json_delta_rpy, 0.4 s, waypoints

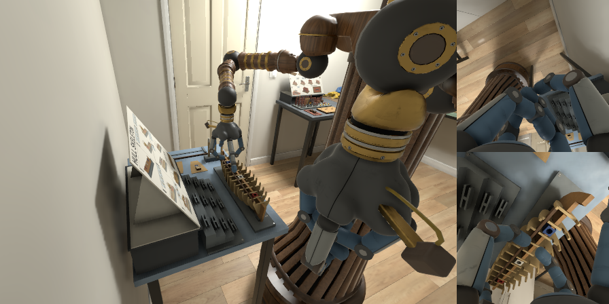R 464 -248 127, 2 12 -99, -98 18 0, 18, tips 0 -18 163, 146 0 157, 0 19 163, -146 0 158. L 581 411 357, -1 0 -100, 94 35 -1, 4, tips 0 16 165, -25 0 113, -1 -7 177, 15 0 151. Base. Camera 812 545 645, -36 -80 -49, -92 39 4

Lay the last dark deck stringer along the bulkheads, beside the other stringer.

{"right": {"position": {"x": 8.7, "y": -30.8, "z": 0.0}, "rotation": {"roll": -0.8, "pitch": 0.5, "yaw": -17.5}, "thumb": {"thumb_x": 0.0, "thumb_y": -0.1, "thumb_z": 0.0}, "index": {"index_x": -0.1, "index_y": 0.0, "index_z": 0.2}, "middle": {"middle_x": 0.1, "middle_y": -1.0, "middle_z": -0.2}, "ring": {"ring_x": -0.3, "ring_y": 0.0, "ring_z": -0.3}}, "left": {"position": {"x": 0.2, "y": -0.6, "z": 0.0}, "rotation": {"roll": 0.0, "pitch": -0.1, "yaw": 0.6}, "thumb": {"thumb_x": 0.0, "thumb_y": 1.0, "thumb_z": 1.9}, "index": {"index_x": -1.1, "index_y": -0.1, "index_z": 0.5}, "middle": {"middle_x": 0.1, "middle_y": -0.7, "middle_z": -0.7}, "ring": {"ring_x": 3.4, "ring_y": 0.0, "ring_z": -2.8}}, "base": {"forward": 0.4, "left": 0.1, "turn_left": 0.0}}
